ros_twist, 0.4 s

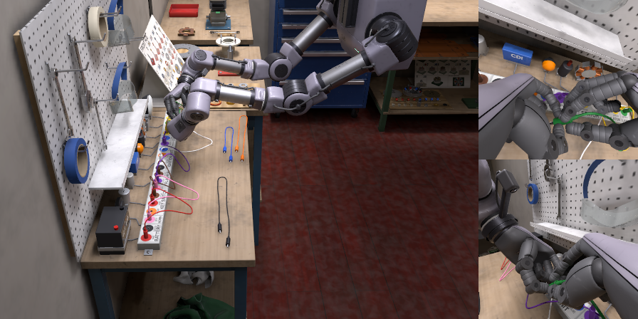R 677 -5 143, -10 68 -73, 88 41 26, 3, tips 15 37 124, 21 55 125, 5 56 126, -11 40 61, -27 38 55. L 674 3 118, -29 -77 -56, -86 -5 51, 1, tips 15 -34 108, 22 -56 109, 5 -45 63, -12 -43 55, -28 -40 51. Base. Camera 777 1525 1000, -16 -81 -56, -98 19 0

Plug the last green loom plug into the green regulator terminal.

right_twist: {linear: {x: 0.000, y: 0.000, z: 0.000}, angular: {x: 0.00, y: 0.00, z: 0.00}}
right_gripper: {position: 0.000}
right_thumb: {thumb_x: 0.000, thumb_y: 0.000, thumb_z: 0.000}
right_index: {index_x: 0.000, index_y: 0.000, index_z: 0.000}
right_middle: {middle_x: 0.000, middle_y: 0.000, middle_z: 0.000}
right_ring: {ring_x: 0.000, ring_y: 0.003, ring_z: -0.007}
right_little: {little_x: 0.000, little_y: 0.002, little_z: -0.007}
left_twist: {linear: {x: 0.001, y: 0.017, z: -0.002}, angular: {x: 0.00, y: 0.00, z: 0.00}}
left_gripper: {position: 0.004}
left_thumb: {thumb_x: -0.003, thumb_y: 0.011, thumb_z: 0.003}
left_index: {index_x: 0.000, index_y: -0.011, index_z: 0.003}
left_middle: {middle_x: 0.000, middle_y: 0.000, middle_z: 0.000}
left_ring: {ring_x: 0.000, ring_y: 0.000, ring_z: 0.000}
left_little: {little_x: 0.000, little_y: 0.000, little_z: 0.000}
cmd_vel: {linear: {x: 0.000, y: 0.000}, angular: {z: 0.000}}
